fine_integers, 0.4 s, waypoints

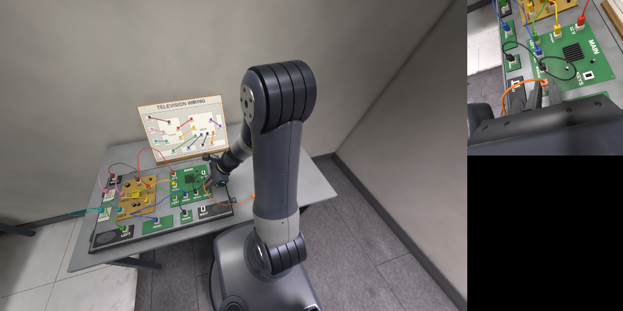R 367 161 110, 0 62 -78, 100 0 0, 15. Base. Head -15 51. Camera 15 134 722, 61 -16 -78, -26 -97 0
36735,16135,11045,-18371,-18319,-6373,1471,0,0,0,-2622,8886

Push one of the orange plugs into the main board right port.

36670,15982,10582,-18423,-18349,-6281,0,-2,-3,0,-2609,8885
